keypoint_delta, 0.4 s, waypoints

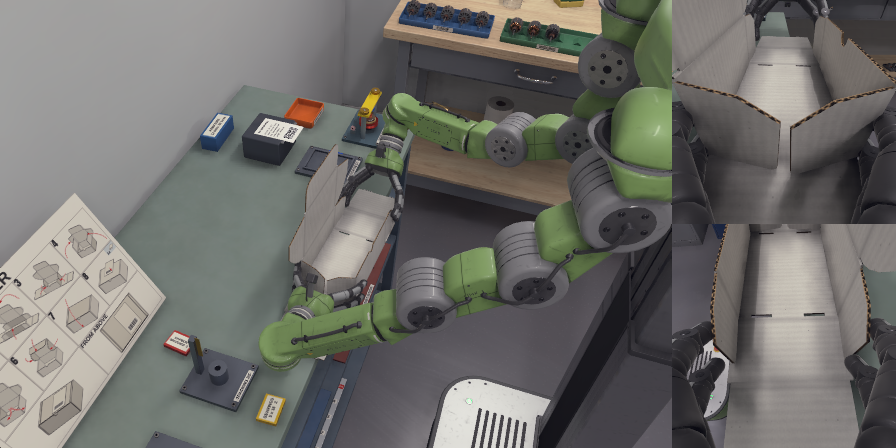R 106 1024 1094, -30 60 -74, -92 0 38, 125, tips 19 -64 146, 18 77 145, -18 65 147, -18 -65 147. L 10 1041 873, 36 29 89, 93 0 -38, 126, tips 18 73 146, 18 -73 145, -18 -73 146, -18 74 146. Base. Camera 1921, 2 70 71, 100 -2 0

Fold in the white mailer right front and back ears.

R497501496506507504498507508t500495500i500501500m500499500r500509500 L501502500489500504508501495t500482505i500529507m500535507r500466507 B500500500
